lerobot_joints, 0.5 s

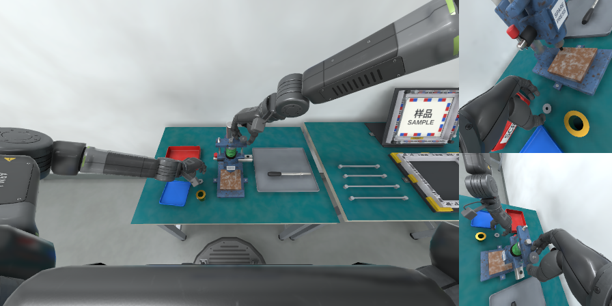R joints 137 20 -147 116 97 -10 35, 429 -48 1057, 0 0 -100, 64 77 0, 30, tips 15 25 124, 24 69 125, 6 69 125, -10 40 66, -22 40 58. L joints 82 44 -125 109 20 -35 79, 420 146 812, -1 0 -100, -87 50 0, 41, tips 15 -19 125, 24 -75 125, 6 -75 125, -10 -40 66, -21 -39 59. Torso joints 359. Base. Head 0 52. Camera 70 1 1444, 61 0 -79, 0 -100 0
{"right_j1.pos": 136.6, "right_j2.pos": 19.6, "right_j3.pos": -146.7, "right_j4.pos": 115.6, "right_j5.pos": 97.5, "right_j6.pos": -10.3, "right_j7.pos": 34.8, "right_grip.pos": 31, "right_thumb_x.pos": 15.5, "right_thumb_y.pos": 24.7, "right_thumb_z.pos": 123.9, "right_index_x.pos": 23.6, "right_index_y.pos": 69.1, "right_index_z.pos": 125.2, "right_middle_x.pos": 6.0, "right_middle_y.pos": 69.4, "right_middle_z.pos": 124.8, "right_ring_x.pos": -9.6, "right_ring_y.pos": 40.4, "right_ring_z.pos": 65.9, "right_little_x.pos": -21.9, "right_little_y.pos": 40.2, "right_little_z.pos": 58.2, "left_j1.pos": 81.7, "left_j2.pos": 43.6, "left_j3.pos": -125.3, "left_j4.pos": 108.8, "left_j5.pos": 20.5, "left_j6.pos": -35.5, "left_j7.pos": 79.4, "left_grip.pos": 43, "left_thumb_x.pos": 15.0, "left_thumb_y.pos": -18.9, "left_thumb_z.pos": 124.6, "left_index_x.pos": 24.2, "left_index_y.pos": -75.2, "left_index_z.pos": 125.5, "left_middle_x.pos": 6.2, "left_middle_y.pos": -75.0, "left_middle_z.pos": 125.4, "left_ring_x.pos": -9.6, "left_ring_y.pos": -40.3, "left_ring_z.pos": 65.9, "left_little_x.pos": -21.3, "left_little_y.pos": -39.3, "left_little_z.pos": 59.3, "t1.pos": 359.0, "forward.pos": 0.0, "left.pos": 0.0, "turn_left.pos": 0.0, "pan.pos": -0.1, "tilt.pos": 52.1}

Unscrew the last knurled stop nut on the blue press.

{"right_j1.pos": 131.0, "right_j2.pos": 20.7, "right_j3.pos": -133.7, "right_j4.pos": 120.7, "right_j5.pos": 66.3, "right_j6.pos": -41.9, "right_j7.pos": 92.9, "right_grip.pos": 31, "right_thumb_x.pos": 15.6, "right_thumb_y.pos": 24.6, "right_thumb_z.pos": 124.0, "right_index_x.pos": 23.5, "right_index_y.pos": 68.6, "right_index_z.pos": 125.2, "right_middle_x.pos": 6.0, "right_middle_y.pos": 68.9, "right_middle_z.pos": 124.8, "right_ring_x.pos": -9.7, "right_ring_y.pos": 40.4, "right_ring_z.pos": 66.1, "right_little_x.pos": -20.9, "right_little_y.pos": 39.1, "right_little_z.pos": 59.2, "left_j1.pos": 81.6, "left_j2.pos": 43.6, "left_j3.pos": -125.3, "left_j4.pos": 108.7, "left_j5.pos": 20.4, "left_j6.pos": -35.3, "left_j7.pos": 79.4, "left_grip.pos": 43, "left_thumb_x.pos": 15.1, "left_thumb_y.pos": -19.5, "left_thumb_z.pos": 124.7, "left_index_x.pos": 24.2, "left_index_y.pos": -74.4, "left_index_z.pos": 125.4, "left_middle_x.pos": 6.1, "left_middle_y.pos": -74.6, "left_middle_z.pos": 125.4, "left_ring_x.pos": -9.7, "left_ring_y.pos": -40.3, "left_ring_z.pos": 65.3, "left_little_x.pos": -21.2, "left_little_y.pos": -39.3, "left_little_z.pos": 59.4, "t1.pos": 359.4, "forward.pos": -0.1, "left.pos": 0.1, "turn_left.pos": 0.0, "pan.pos": -0.1, "tilt.pos": 52.0}
